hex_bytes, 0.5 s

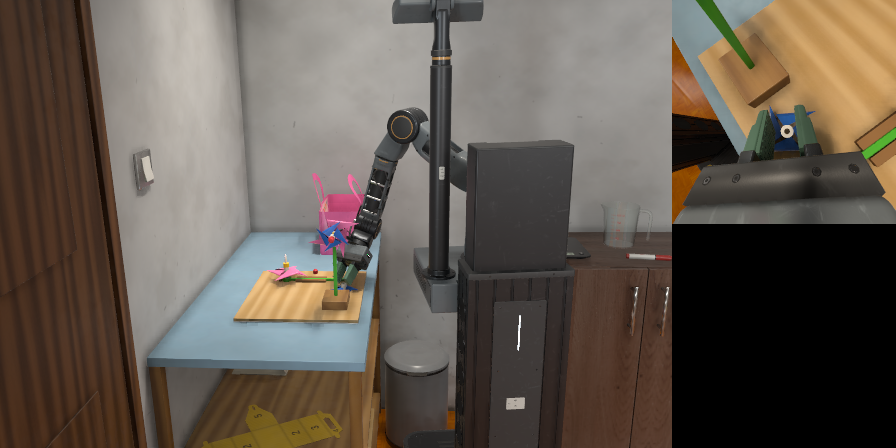R 1 646 1737, -43 66 -61, -82 -1 57, 27. Base. Camera 700, -1 27 96, 100 3 0

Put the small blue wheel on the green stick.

7BC800845800800800FF5800800800
